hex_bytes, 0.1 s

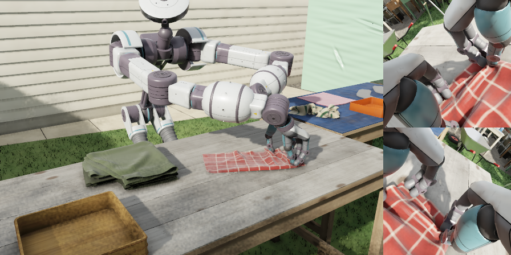R 378 556 1187, 0 100 -1, 91 1 41, 0, tips 22 57 152, 30 74 153, 6 59 152. L 357 562 1313, 0 100 0, -99 0 15, 43, tips 21 -27 153, 30 -91 154, 6 -90 154. Base. Camera 1383, -1 33 94, 100 2 0

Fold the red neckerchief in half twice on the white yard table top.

800800800800800800FFF80080080080080080080080080080181C801800800800ADF7FA7D37FE800825800800827800800800800
